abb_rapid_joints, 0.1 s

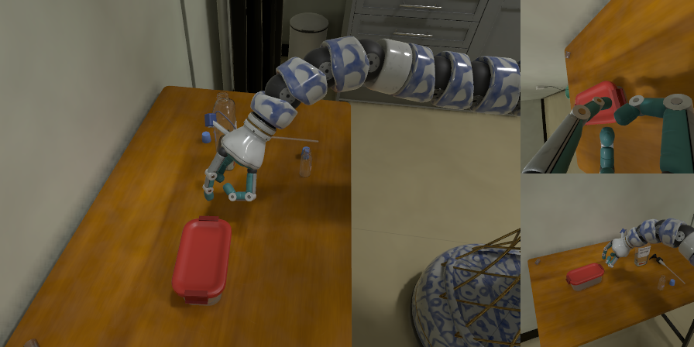R joints -76 22 36 6 48 -22 150, 923 246 123, 51 49 -71, -56 -43 -70, 9, tips 0 0 147, 16 9 109, -16 9 108. Torso joints 437. Camera 746 737 695, 11 -70 -71, -99 -16 0
MoveAbsJ [-76.2,22.2,36.4,5.9,47.6,-22.3,149.8], vmax, fine, tool0;
g_MoveTo 9.2;
Set_thumb [0.0,-0.3,146.8];
Set_index [16.3,9.4,108.7];
Set_middle [-16.2,9.3,108.1];
Set_torso [436.7];

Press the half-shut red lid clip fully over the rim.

MoveAbsJ [-74.1,21.6,36.0,8.7,47.1,-24.5,157.6], vmax, fine, tool0;
g_MoveTo 9.5;
Set_thumb [0.0,0.0,147.0];
Set_index [16.4,9.4,108.6];
Set_middle [-16.7,9.6,108.9];
